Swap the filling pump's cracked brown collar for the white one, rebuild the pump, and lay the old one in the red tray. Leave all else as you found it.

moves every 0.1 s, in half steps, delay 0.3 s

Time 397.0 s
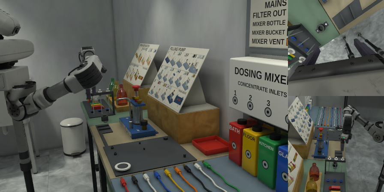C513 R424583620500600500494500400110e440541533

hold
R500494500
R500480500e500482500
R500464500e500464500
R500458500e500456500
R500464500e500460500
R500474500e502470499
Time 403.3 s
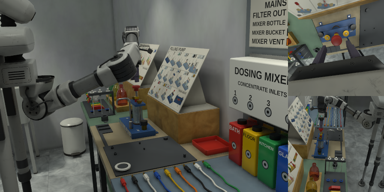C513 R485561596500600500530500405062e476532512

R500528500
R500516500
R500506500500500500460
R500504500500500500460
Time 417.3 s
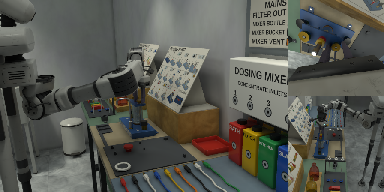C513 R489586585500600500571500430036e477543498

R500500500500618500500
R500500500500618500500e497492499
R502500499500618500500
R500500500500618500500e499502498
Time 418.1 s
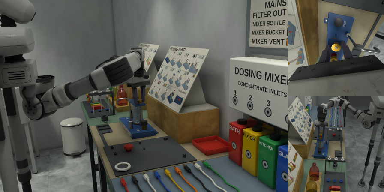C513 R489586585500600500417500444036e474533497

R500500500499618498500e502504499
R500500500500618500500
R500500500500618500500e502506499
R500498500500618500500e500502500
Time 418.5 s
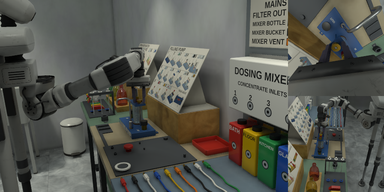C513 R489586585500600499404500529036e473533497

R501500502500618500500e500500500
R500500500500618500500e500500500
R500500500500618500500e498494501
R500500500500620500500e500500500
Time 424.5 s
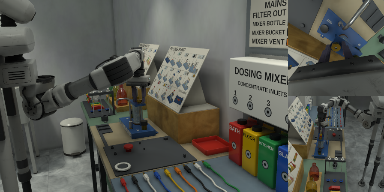C513 R489585585500600500413500550036e473533497

R501500502500618500500e499500498
R502500499500618500500e500500500
R500500500500618500500e498494501
R500500500500618500500e502504499
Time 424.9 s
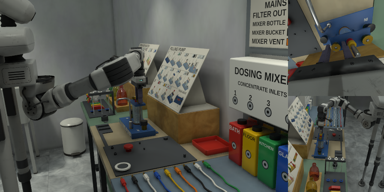C513 R489585585500600500484500599036e474533497

R500500500500618500500e500500500
R500500500500618500500
R500500500498610501464
R500498500500568500500
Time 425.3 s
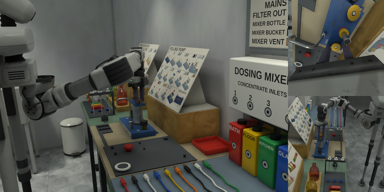C513 R489585585500600500566500575036e473533497

R500500500500514500500
R500500500500452500500
R500500500500406500500
R500500500500386500500e517542500
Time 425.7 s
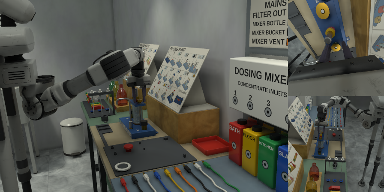C513 R489585585500600500597500522035e471528497

R500500500500382500500
R500500500500382500500
R500500500500382500500
R500500500500382500500
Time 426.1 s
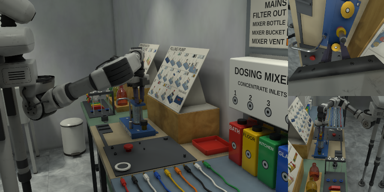C513 R489585585500600500562500579027e474534497

R500498500500382500500
R500500500500382500500e503508503
R500500500500382500500e500500500
R500500500500382500500
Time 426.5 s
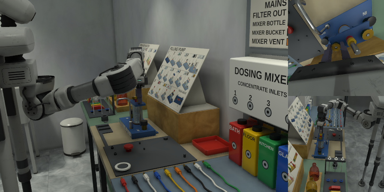C513 R489585585500600500478500598027e476541497

R500500500501382502500e500500500
R499500498500382500500
R499500498500382500500e500500500
R499500498498382501500e497490499
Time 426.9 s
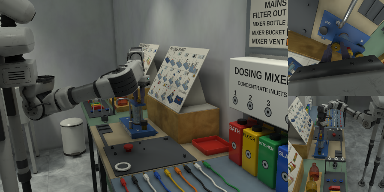C513 R489585585500600500411500545027e477543498

R500500500500382500500
R500500500500382500500e501502502
R502500499498382501500e498492501
R502500499500382500500
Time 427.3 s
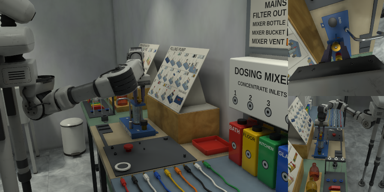C513 R489585585500600500408500460027e477542498

R502500499500382500500e500500500
R502500499500382500500e498494501
R502498499500382500500
R502500499500382500500e499496504
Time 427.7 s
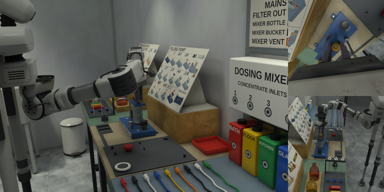C513 R489585585500600500473500404027e477543498

R502500499500382500500e497492499
R502500499500382500500
R502500499500390500510
R501500502500430500509
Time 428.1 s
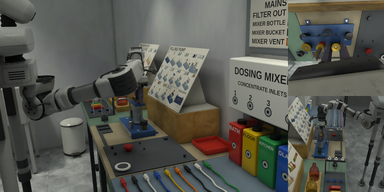C513 R489585585500600500557500418027e477543498

hold
hold
R500500500500500500500
hold
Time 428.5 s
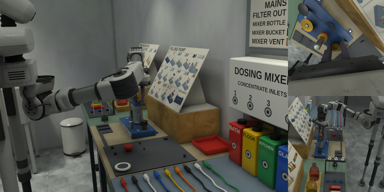C513 R489585585500600500595500469027e478546498

hold
hold
R500500500500550500500
R500500500500598500500
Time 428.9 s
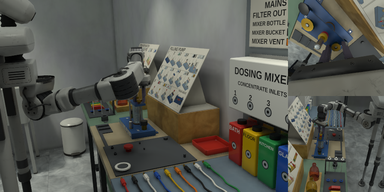C513 R489585585500600500595500469036e478546498

R500500500500618500500
R500500500500618500500
R500500500500618500500
R500500500500618500500
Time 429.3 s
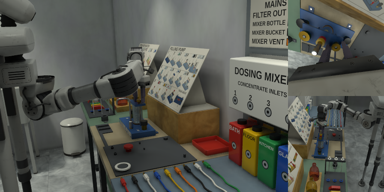C513 R489585585500600500571500430036e477544498

R500500500500618500500
R500500500500618500500
R500500500500618500500e495488498
R500500500500620500500e500500500
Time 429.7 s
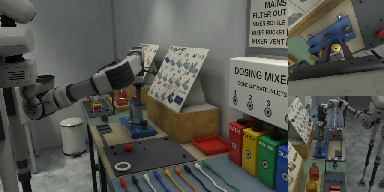C513 R489585585500600500491500400036e475537497

R500500500500620500500e503506501
R500500500499618498500
R500500500499618498500e502504499
R500498500500618500500
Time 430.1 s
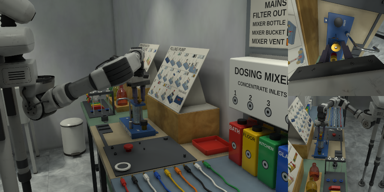C513 R489585585500600500417500445036e473533497

R500500500500618500500e502506499
R500500500500618500500e501502502
R501500502500618500500e500502500
R502500499500618500500e500500500
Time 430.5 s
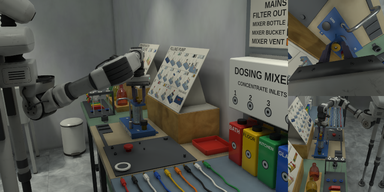C513 R489585585500600500404500530036e473533497

R500500500500618500500e497494499
R500500500500618500500e502504499
R500500500499618498500
R500500500500618500500e501502502
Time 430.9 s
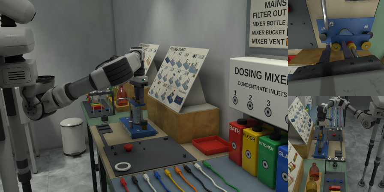C513 R489585585500600500462500593036e473533497

R499500498500618500500e500502500
R500500500500618500500e503504501
R500500500500618500500e501498502
R498500501500610500464
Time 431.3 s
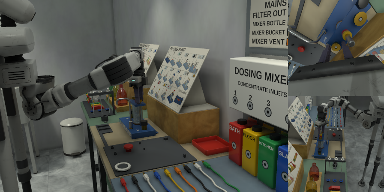C513 R489585585500600500548500588036e473533497

R500500500500568500500
R500498500500514500500
R500500500500452500500e509522501
R500500500500406500500
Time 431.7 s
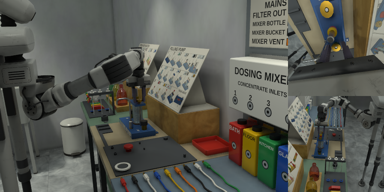C513 R489585585500600500597500525036e473531497

R500500500500386500500
R500500500500382500500
R500500500500382500500
R500500500500382500500
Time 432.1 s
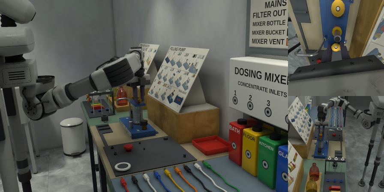C513 R489585585500600500577500563026e474534497

R500500500500382500500
R500500500500382500500e503506501
R500500500500382500500
R500500500500382500500e501504504
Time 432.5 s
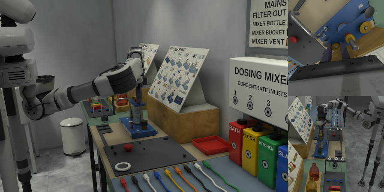C513 R489585585500600500500500600026e476541497

R500500500500382500500e497494499
R500500500500382500500
R500500500500380500500e501502502
R500500500500382500500e497492499
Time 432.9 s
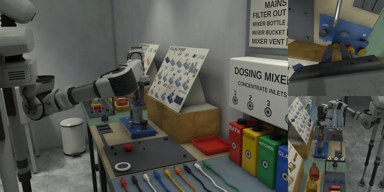C513 R489585585500600500423500564026e477543498

R500500500500382500500
R500500500500382500500e499498498
R500500500500382500500e497492499
R500500500500382500500
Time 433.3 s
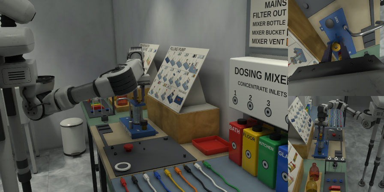C513 R489585585500600500402500481026e477542498

R500500500500382500500e500500500
R500500500500382500500e499498498
R500500500500382500500e503508501
R500500500500382500500e498494501
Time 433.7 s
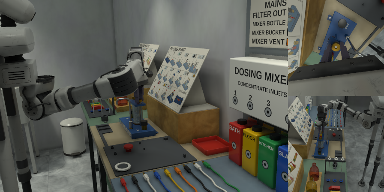C513 R489585585500600500453500412026e477543498

R500500500500382500500
R500500500500382500500
R500500500498382501500
R500500500500390500510e506520504
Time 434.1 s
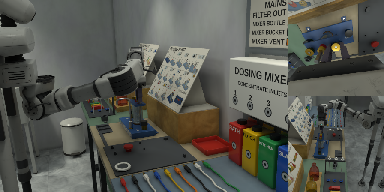C513 R489585585500600500538500408026e477542498

R500500500500430500500
R500500500500474500500
hold
hold
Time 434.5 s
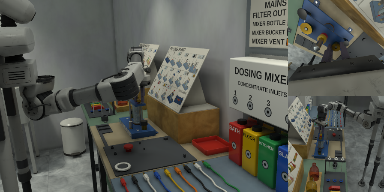C513 R489585585500600500593500464025e478547499

hold
hold
hold
R500500500500548500500
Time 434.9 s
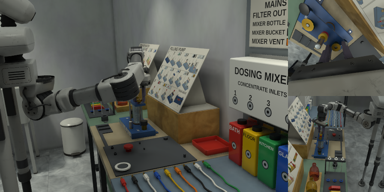C513 R489585585500600500595500469036e478547499

R500500500500596500500
R500500500500614500500
R500500500500614500500
R500500500500614500500
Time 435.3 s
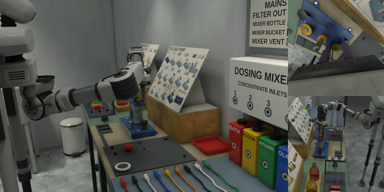C513 R489585585500600500585500447036e478547499

R500500500500614500500
R500500500500614500500
R500500500500614500500
R500500500500614500500
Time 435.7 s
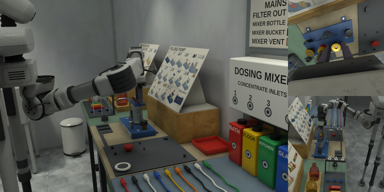C513 R489585585500600500516500401036e476540498

R500500500500614500500e495488498
R500500500500614500500e499498496
R500500500500614500500e497494497
R499500498499616498500e499500498
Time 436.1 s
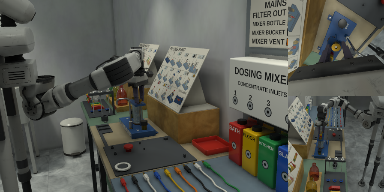C513 R489585585500600499436499423036e474533497

R500500500499616498500
R500500500500614500500e502504499
R500500500500614500500e501504497
R500502500500614500500e502506499
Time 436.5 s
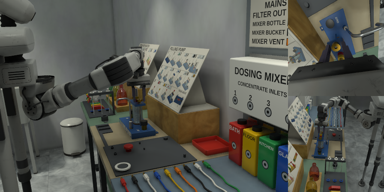C513 R489585585500600500400500499036e473533497

R500500500499614498500e500500500
R500498500499614498500e500500500
R500500500500614500500e500500500
R500500500500614500500e497496499
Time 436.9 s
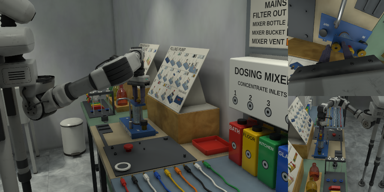C513 R489585585500600500433500574036e473533497

R500500500500606500464e502506499
R500500500500566500500
R500500500500514500500
R500500500500454500500
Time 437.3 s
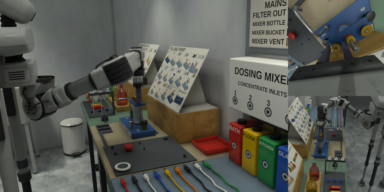C513 R489585585500600500512500599036e473533497

R500500500500408500500
R500500500500388500500
R500500500500386500500e514540503
R500500500500386500500
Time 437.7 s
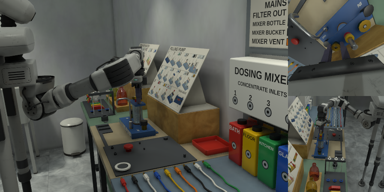C513 R489585585500600500506500600026e474535497

R500500500500386500500e504512501
R500498500500386500500e499498498
R500498500500386500500
R500498500500386500500e498496501
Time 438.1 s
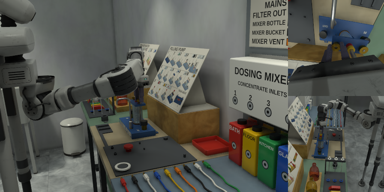C513 R489585585500600500429500570025e477542498

R500498500501386502500e497490499
R500498500500386500500
R500498500500386500500e499494503
R500498500500386500500
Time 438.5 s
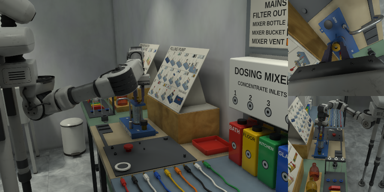C513 R489585585500600500400500493025e477542498

R500498500500386500500e503510503
R500498500498386501500e499492503
R500498500498386501500e498492501
R500498500500386500500e502508499
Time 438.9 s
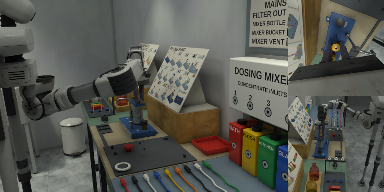C513 R489584585500600500440500420025e477542497

R500500500501386502500e498494501
R500500500500386500500
R500498500500386500500
R500500500500386500500
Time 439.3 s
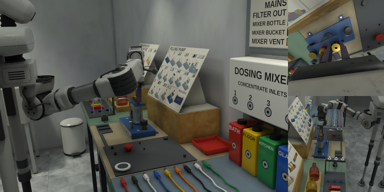C513 R489584585500600500521500402025e477543498

R500500500500394500500
R500498500500432500500
hold
R500500500
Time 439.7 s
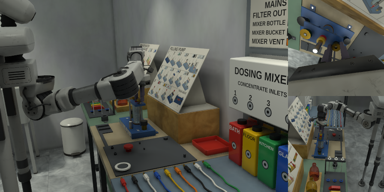C513 R489584585500600500587500451025e478546498

hold
hold
R500478500500510500500
R499454498500522500500
